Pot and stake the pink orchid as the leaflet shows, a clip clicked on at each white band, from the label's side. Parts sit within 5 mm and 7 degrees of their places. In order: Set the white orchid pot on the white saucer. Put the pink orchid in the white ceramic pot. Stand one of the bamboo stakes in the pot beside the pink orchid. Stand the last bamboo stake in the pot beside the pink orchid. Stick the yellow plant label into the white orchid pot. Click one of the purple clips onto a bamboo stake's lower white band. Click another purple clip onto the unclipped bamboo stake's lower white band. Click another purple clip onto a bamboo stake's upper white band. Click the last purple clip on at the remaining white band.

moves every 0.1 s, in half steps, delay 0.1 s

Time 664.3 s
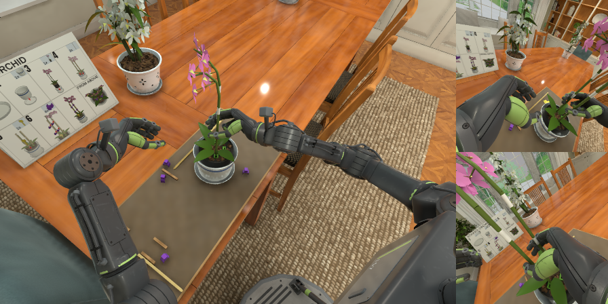C552 R497644381410542489488501599025t515524623i523567624m506562624r490543556l478541551e612660366 L462631362573557537545500411032t515477624i521430625m504430625r488429622l473427609e473641264

Rt500478501i500521501r500499503l500499503
Rt500486500m500520500r500498507l501498506
Rt500495500i500506500r500499503l500499503
Rl500500502
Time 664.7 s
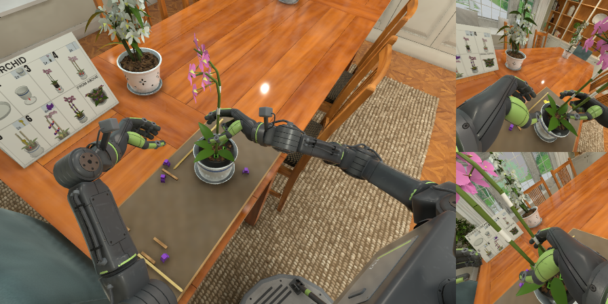C552 R497644381410542489488501599066t515505624i524587625m506585625r490541561l478540555e612660366 L462631362573557537545500411032t515477624i521430625m504430625r488429622l473427609e473641264

Rr500500502l500500502
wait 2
Rr500500502l501500502
Rr500500502
hold
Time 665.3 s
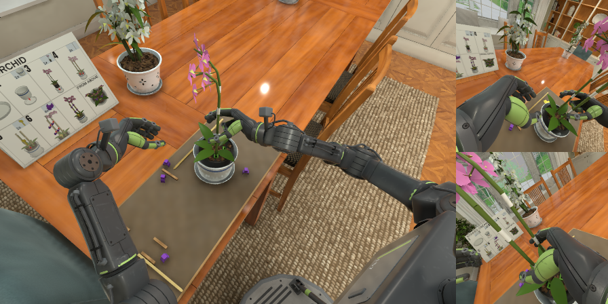C552 R497644381410542489488501599068t515505625i524588625m506588625r490541564l478539559e612660366 L462631362573557537545500411032t515477624i521430625m504430625r488429622l473427609e473641264

Rr500499501
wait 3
R504500499
R516494501
R533486504
R554478505e540480521
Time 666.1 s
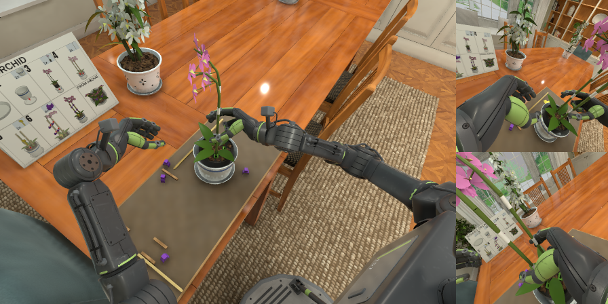C552 R499643381410542489488501599068t515505625i524588625m506588625r490540566l479539560e612659367 L462632362573557537545500411032t515477624i521430625m504430625r488429622l473427609e473641264

R564474507e551474524
R556476506
R537486504
R518494501
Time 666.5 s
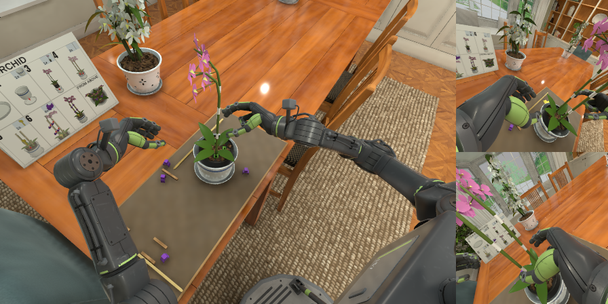C552 R510638383410542489489501599068t515505625i524588625m506588625r490540566l479539560e622657370 L462631362573557537545500411032t515477624i521430625m504430625r488429622l473427609e473641264

hold
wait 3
Lt500501500i500498500
Lt500508502i499489502m500508496r500505498l500501500
Lt499520502i496477502m500519479r501521485l503514495
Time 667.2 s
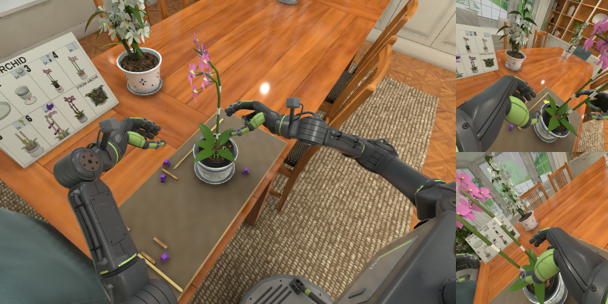C552 R512637383410542489488501599068t515505625i524588625m506588625r490540566l479539560e624656370 L462631362573557537545500411033t515477624i521430625m504430625r488429622l473427609e473641264

Lt500529499i495473499m501525460r502528467l506530481
Lt500526497i495477496m502517458r502524453l506531463
Lm501505475r501510461l503518458
Lt500508498m500502491r501502482l501505474
